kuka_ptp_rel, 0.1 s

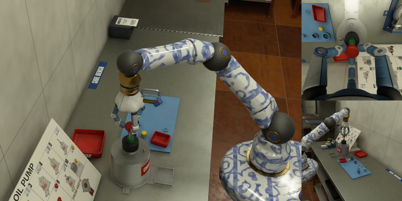R joints -156 -48 -100 66 -47 99 -17, 559 122 243, 0 1 -100, 52 86 0, 29, tips 0 -23 143, 20 12 144, -19 11 143. Torso joints 537. Base. Camera 374 1039 1159, 10 -75 -65, -99 -15 2

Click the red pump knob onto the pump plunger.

GRIP(25.5)
SET_thumb({thumb_x 0.0, thumb_y -18.2, thumb_z 9.4})
SET_index({index_x 24.8, index_y 14.6, index_z 15.6})
SET_middle({middle_x -24.3, middle_y 13.8, middle_z 15.4})
